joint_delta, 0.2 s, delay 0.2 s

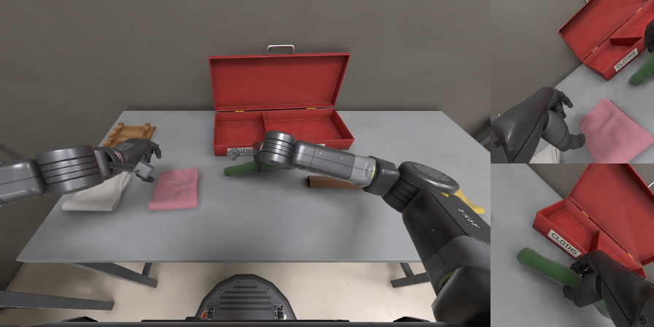R joints 66 28 -77 109 33 -85 70, 483 -47 902, 2 0 -100, 100 10 2, 22, tips 17 31 124, 21 69 126, 4 67 125, -12 66 121, -27 66 110. L joints 108 77 -115 139 38 -60 75, 410 260 991, 21 -2 -98, -98 6 -21, 40, tips 15 -9 124, 15 -84 125, 6 -44 74, -10 -40 66, -21 -39 59. Torso joints 311. Base. Head 0 49. Camera 84 2 1398, 64 0 -77, 0 -100 0

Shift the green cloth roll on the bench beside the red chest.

R503501504503505496499485t501524492i499483495m500494498r500498500l500498500 L499500500500499500500501t500500500i500500500m500501499r500500499l500500500 B500500500
